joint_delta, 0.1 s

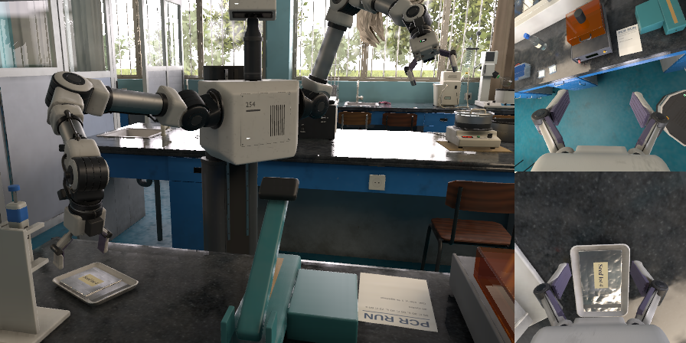R joints 151 76 91 -81 -78 -16, 360 -661 54, -28 -9 -95, -31 95 0, 95. L joints 170 10 102 25 -33 97, 597 230 451, 59 -34 -73, -76 -55 -36, 96. Torso joints 630. Camera 1352 -832 484, -81 53 -24, 55 84 0

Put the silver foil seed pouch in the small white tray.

R567501504501430497500 L499500500500500500500
